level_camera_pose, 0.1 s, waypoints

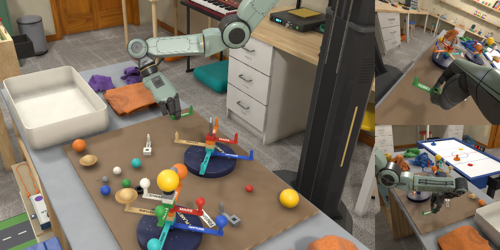R -50 714 1221, 23 97 12, 46 0 -89, 9, tips 19 37 148, 21 76 150, 8 54 76, -13 52 68. Base. Camera 1543, 0 53 85, 100 0 0
R488679555523597512546500411009t500500500i500500500m500500500r500500500 B500500500

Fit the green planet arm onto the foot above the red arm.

R490671550526596505519500402000t502520494i503480494
